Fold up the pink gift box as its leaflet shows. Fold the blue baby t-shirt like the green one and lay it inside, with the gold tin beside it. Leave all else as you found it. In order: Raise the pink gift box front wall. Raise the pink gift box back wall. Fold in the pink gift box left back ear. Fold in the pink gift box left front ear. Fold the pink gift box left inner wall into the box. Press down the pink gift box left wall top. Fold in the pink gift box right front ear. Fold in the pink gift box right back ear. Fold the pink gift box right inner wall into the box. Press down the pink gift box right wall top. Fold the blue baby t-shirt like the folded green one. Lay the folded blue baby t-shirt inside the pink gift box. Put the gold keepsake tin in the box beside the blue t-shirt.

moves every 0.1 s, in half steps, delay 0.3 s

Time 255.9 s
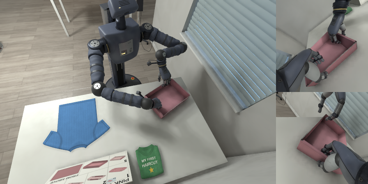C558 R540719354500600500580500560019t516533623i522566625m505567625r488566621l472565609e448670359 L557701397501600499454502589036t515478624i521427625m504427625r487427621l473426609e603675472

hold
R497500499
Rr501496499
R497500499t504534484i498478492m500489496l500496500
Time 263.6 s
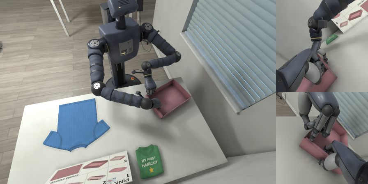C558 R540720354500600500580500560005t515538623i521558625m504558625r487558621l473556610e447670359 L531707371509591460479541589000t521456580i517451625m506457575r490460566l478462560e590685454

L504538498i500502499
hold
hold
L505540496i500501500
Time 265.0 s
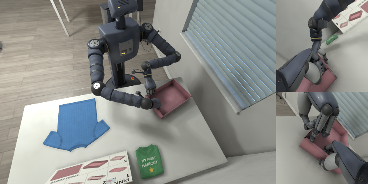C558 R539720354500600499580500560005t515538623i521558625m504559625r487558621l473556609e447670359 L531707371509591459479542588000t521456580i517450625m506457575r490460566l478462560e590686454

R500504500t502517494i499486495m500496499 L504530498
R500502500t503518493i499485494r500499500l500499500 L504520498
R500500500t503519493m500496498 L501502497
R500498500m500496498 L501484497i501505498
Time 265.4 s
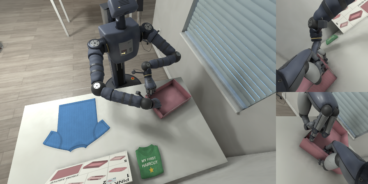C558 R539720354500600499580500560005t515538623i521558625m504559625r487558621l473555609e447670359 L531707371509591459479542588000t521456580i517451625m506457575r490460566l478462560e590686454

Ri500484493l500498499 L503466501504498500500
R500498500t502518493r501499500 L508454507505496502500i500499500
L521454521510494502500i499496502e514464502
L538454535512492503500i499497501e526460519
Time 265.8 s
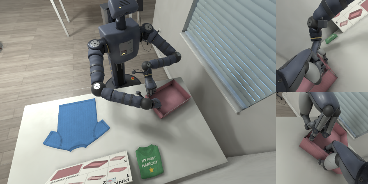C558 R540720354499600500580500560004t516539623i520558625m504558625r487558621l473556609e447670359 L531706371509592462479539590000t521456580i518455623m506457575r490460566l478462560e590684453

R500500500500502500500 L554456550513490505500e535464537
R499500503 L565460560513490505500i500499501e541470554
R498498505500506500500 L571466562513492505500e542472566
R496500506502510499500 L572474559515492504500
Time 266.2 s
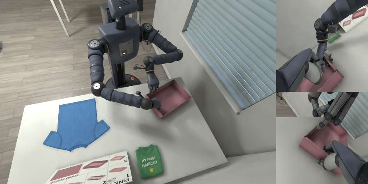C558 R539720353500600500580500560004t517539623i523558625m504558625r488557621l473555609e447670359 L536696375509594468475533591000t521456580i517454624m506457575r490460566l478462560e593677454

R494500507500512500500 L569486554512490503500
R493502508500514500500 L567494548511488504500
R492500511500516500500 L566500547511488506500
R489500514500520500500 L565500545511490504500
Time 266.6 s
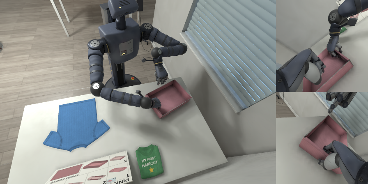C558 R539719354500600500582500557004t517539623i523558625m504558625r488558621l473555609e446670358 L550689388507597478467523592000t521456580i518454624m506457575r490460566l478462560e602671467

R490498516501522497500 L567500544511490504500
R488500517501524497500 L569500543511488504500
R488500517500526500500t500518493m501496498r500498499l500499500 L571500544511488506500e511486570
R487500519500530500500e470482496 L573500543510488507500e506484570
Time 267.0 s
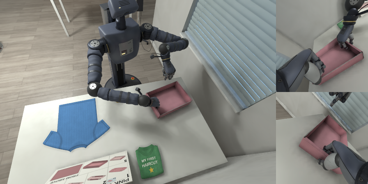C558 R538720356499600500588501548004t517539623i523558625m504558625r488558621l473555609e441669358 L563688397505599485460516590000t521456580i518454624m506457575r490460566l478462560e607670482

R485500520500532500500e474476497 L575500542509488505500e503486569
R485500520500532500500 L570500540511490504500
R483500521500534500500 L556500531508492503500
R484500523502536499500 L538500520505494502500
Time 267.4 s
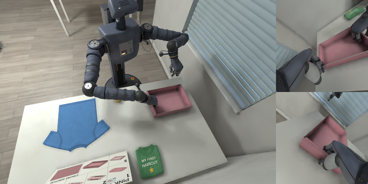C558 R535720360500600500596500528004t517539623i523558625m504558625r488557621l473556609e434667357 L580688408502600494451506587000t521456580i518454624m506457575r490460566l478462560e609667497

R482500524502536499500 L519500509
R482500524500536500500 L505500502
R482500524500538500500
R485500525502538499500
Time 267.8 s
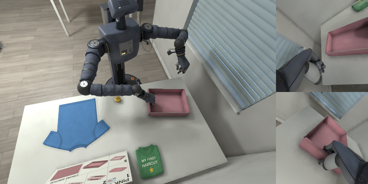C558 R532720365500600500600500504004t517539623i523558625m504558625r488557621l473556609e428664357 L592688414500600500446500584000t521456580i518454624m506457575r490460566l478462560e609666506

R485500525502538499500
R483498525501538502500
R482500524501536502500e511498499
R484500523500536500500
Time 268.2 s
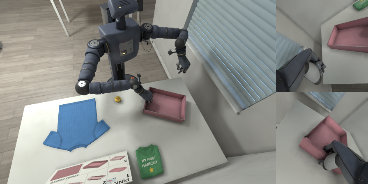C558 R528720370500600500597500477004t517539623i523558625m504558625r488557621l473556609e426664357 L593688415500600500446500584000t521456580i518454624m506457575r490460566l478462560e609666507

R486500522500534500500
R486498522500534500500
R485500520500532500500
R487500519500530500500
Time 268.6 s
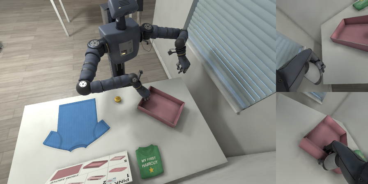C558 R525720375500600500589500454004t517539623i523558625m504558625r488557621l473556609e428664357 L593688415500600500446500584000t521456580i518454624m506457575r490460566l478462560e609666506

R489500518500528500500
R488500517500526500500t499518493i497483493r500499500
R490500516500522500500
R491500513500520500500
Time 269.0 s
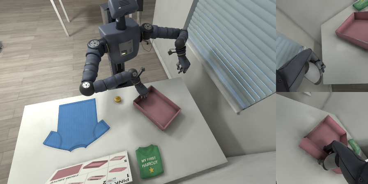C558 R522720379500600500575500434004t517539623i523558625m504558625r488557621l473555609e432666357 L593688415500600500446500584000t521456580i518454624m506457575r490460566l478462560e609666506

R493500512500518500500
R492500511500516500500
R493500510500512500500e513496500
R496500506500510500500
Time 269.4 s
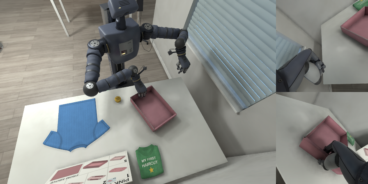C558 R519719383500600500561500420004t515539623i520558625m504558625r488557621l473555609e437668357 L593688415500600500446500584000t521456580i518454624m506457575r490460566l478462560e609666506

R497500504
R497500504500504500500
hold
hold
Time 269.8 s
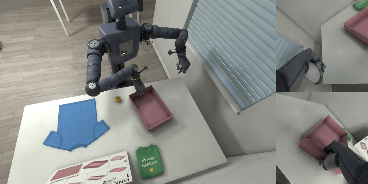C558 R518720385501600500552500415004t515538623i520557625m504558625r488557621l473555609e440668357 L593688415500600500446500584000t521456580i518454624m506457575r490460566l478462560e609666506

hold
Rt500509497i500492497m500498499
Rt500499500i500499500m500499500r500500501l500501500
Rt500498500i500501500m500502500r500502500l500502500
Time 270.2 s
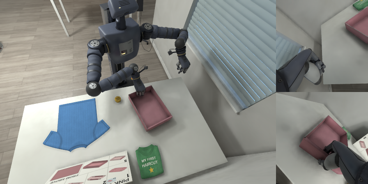C558 R518720385501600500551500414004t515538623i520558625m504558625r488557621l473555609e440668358 L593688415500600500446500584000t521456580i518454624m506457575r490460566l478462560e609666507

Rt500498500i500503500m500503500r500503500l500503500
R500500500t500497500i500504500m500504500r500505500l500504500
Rt500492500i500508499m500508500r500508500l500508500
Rt500483500i500514499m500515500r500513500l500517500
Ri501512500r500513500l500516500
Rl500512500
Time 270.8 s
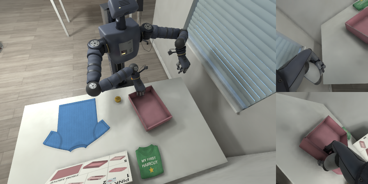C558 R518720385501600500551500414010t515536624i520560626m504560625r488559621l473558609e440668358 L593688415500600500446500584000t521456580i518454624m506457575r490460566l478462560e609666507

Rt500496500
hold
hold
hold
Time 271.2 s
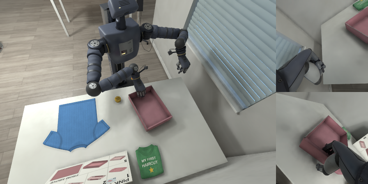C558 R518720385501600500551500414039t515520624i520574625m504574625r488573621l472574609e440668358 L593688415500600500446500584000t521456580i518454624m506457575r490460566l478462560e609666507

R500498500
R500496500
R500494500
R500490500
R500486500
R498476501
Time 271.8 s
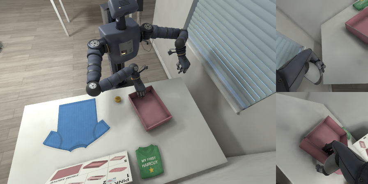C558 R518719385501600500551500414042t515518624i521575625m504576625r488575621l472577609e440668357 L593688415500600500446500584000t521456580i518454624m506457575r490460566l478462560e609666507

R498464501
R500452500
R500446500
R500444500
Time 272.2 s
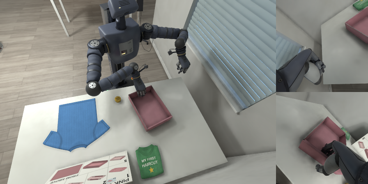C558 R518716385501600500551500414042t515518624i521575625m504576625r488575621l472577609e440667357 L593688415500600500446500584000t521456580i518454624m506457575r490460566l478462560e609666507

R500440500e506462499
R500436500e504456500 Le501498502
R500432500e504452503
R500438500e500446504
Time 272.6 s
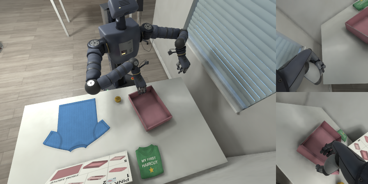C558 R518705385501600500551500414042t515518624i521575625m504576625r488575621l472577609e441661357 L593688415500600500446500584000t521456580i518454624m506457575r490460566l478462560e609666507

R500452500e498450505
R500472500e497468504
R500488500
hold
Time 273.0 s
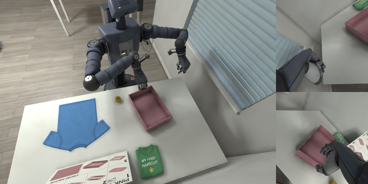C558 R518691385501600500551500414042t515518624i521575625m504576625r488575621l472577609e441651357 L593688415500600500446500584000t521456580i518454624m506457575r490460566l478462560e609665507

hold
B500500499
B500500495
B500500489
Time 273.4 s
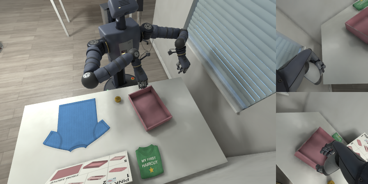C558 R518688385501600500551500414042t515518624i521575625m504576625r488575621l472577609e441647358 L593688415500600500446500584000t521456580i518454624m506457575r490460566l478462560e609665507

B500500482
B500500476
R497500499 B500500471
L499500498 B500500466
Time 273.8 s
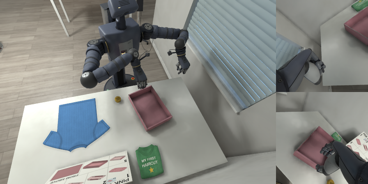C558 R516688384501600500549500413042t515518624i521575625m504576625r488575621l472577609e439647358 L592688412500600500447500585000t521456580i518454624m506457575r490460566l478462560e609665505

B500500460
B500500455
B500500450
B500500445
